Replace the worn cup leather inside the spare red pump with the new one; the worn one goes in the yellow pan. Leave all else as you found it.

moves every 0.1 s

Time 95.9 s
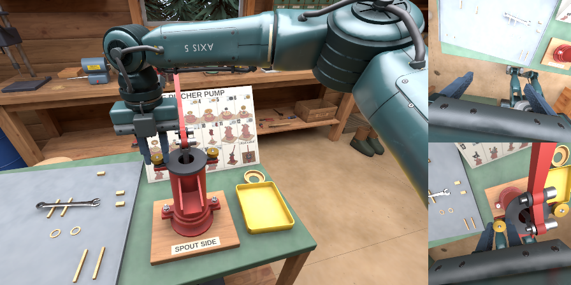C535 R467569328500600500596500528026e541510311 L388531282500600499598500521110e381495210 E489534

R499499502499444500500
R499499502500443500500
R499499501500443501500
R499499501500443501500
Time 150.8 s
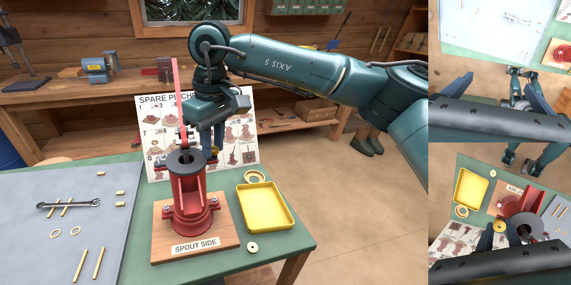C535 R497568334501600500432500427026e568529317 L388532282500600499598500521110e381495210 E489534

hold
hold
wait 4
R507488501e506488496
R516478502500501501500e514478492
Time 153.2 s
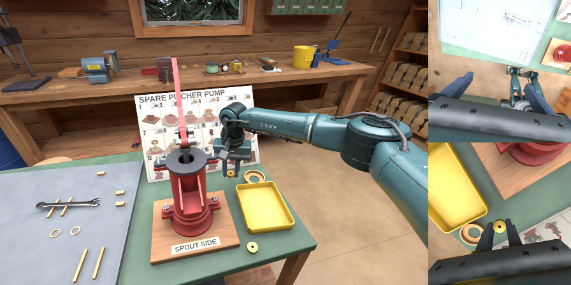C535 R511616366500600500400500510026e568549318 L388531282500600499598500521110e382495210 E489534

R498536502
R499522500
R500510500
hold
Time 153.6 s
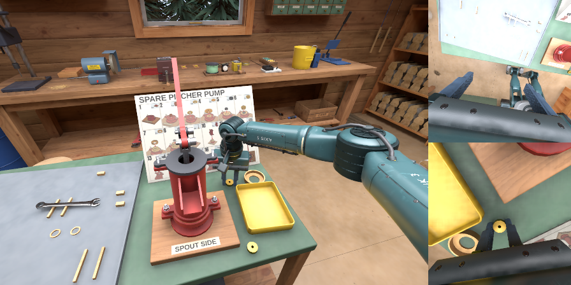C535 R511627367500600500400500509026e566555318 L388531282500600499598500521110e382495210 E489534

hold
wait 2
R500501500500500500540 L501511512508504494480
R500498500500500500540 L502521525517507488500
R499485500500500500540 L503527533523509484500
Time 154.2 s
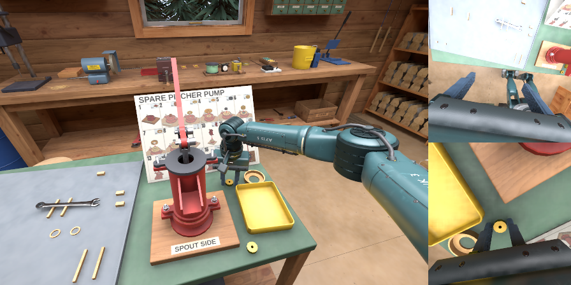C535 R511627367500600500400500509037e566555318 L388536287509599511598489515097e377502209 E489534

R499468499500500500540 L506525537526509483500
R502456495499500503540 L510521539528509483500
R503452490497501506540 L513515539530508484500
R507455479495508513540 L514510539531506485500
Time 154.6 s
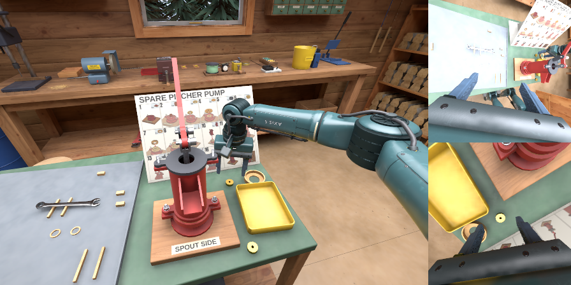C535 R511610365496600499401496510073e571547318 L392545303535582545593464493090e368523207 E489534

R509460469492517519537 L514505538531504486500
R512462464488523521500 L513500537532502487500
R511462463485526521500 L512496536533500488500
R510462463482527520500 L510493534533498489500
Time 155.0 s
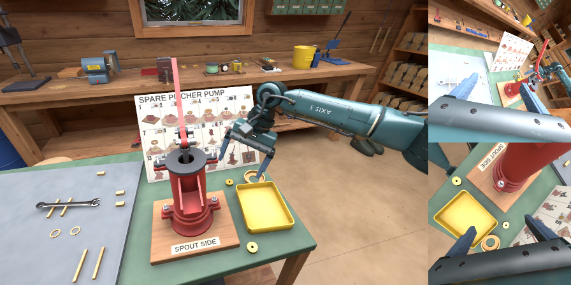C535 R515595353470595491410475536105e593546309 L397546317549551571586456473090e365541207 E489534

R510463464480526519500 L509489530532496490500
R510467468480522517500 L504488524528493492500
R509471472481517515500 L500490519524492494500e501527505
R506472475481515514500 L499491518523491495500
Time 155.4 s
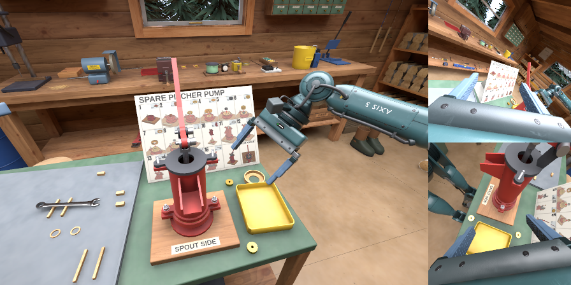C535 R519580339442580483437470572110e608546298 L400542329547510588583460460090e366549207 E489534

R500466476477516515500 L499489518525488496500
R493461479473517518500 L496489517527484497500
R478464492474515518500e502502497 L494490514527480499500
R464471506477511516500e489503513 L492493511525477501500
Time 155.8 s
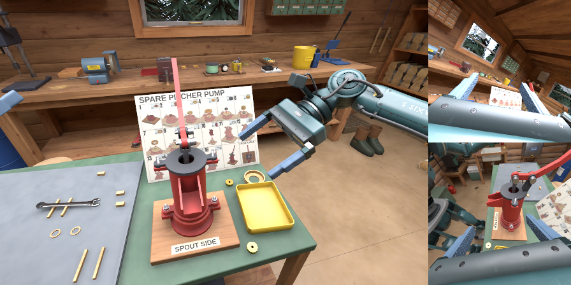C535 R516564330419552475465490593110e614547292 L399537337525469592590473466090e372576216 E489534

R458484511485505512500e480505522 L491497508522475504500
R460496509493502508500 L492500505519474507500
R465505505 L494500501516472510500e545546523
R469511503500500502500 L496502498513471511500e544538520
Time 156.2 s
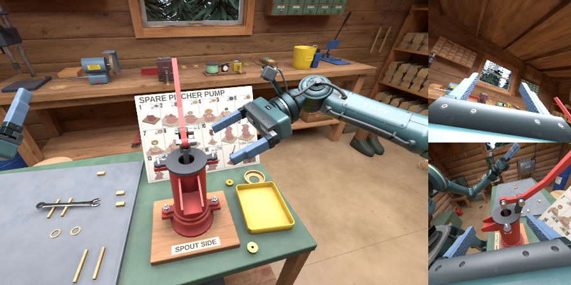C535 R501560333412538472470500595110e605550300 L396536339499446584599487493090e389599227 E489534

R472511502 L500504496511471512500e542531518
R476510502 L503505495510471514500e534522514
R487506501 L507505492509471515500e525513510
R496502500 L511504490507471516500e519508508
